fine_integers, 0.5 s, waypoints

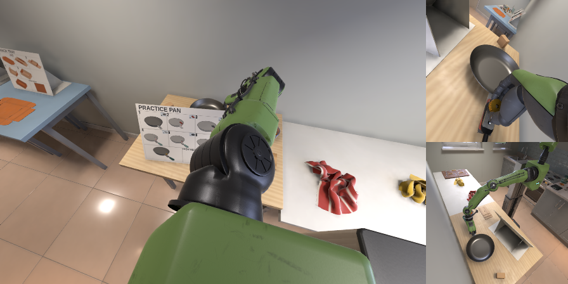R 140 -740 69, -7 -4 -100, 99 -11 -7, 27, tips 15 22 124, 24 63 125, 6 65 125, -10 40 66. Base. Head -74 56. Camera 70 -70 701, 15 -54 -83, -96 -27 0
13963,-74048,6909,-23255,-20814,1308,2660,1513,2242,12404,2354,6296,12547,628,6507,12534,-991,4024,6557,0,0,0,-12996,9703

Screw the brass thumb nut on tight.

13856,-74182,6936,-25328,-16720,-531,885,1796,4828,11698,2175,4785,12056,541,4999,11931,-990,4030,5971,1,2,-6,-12987,9703
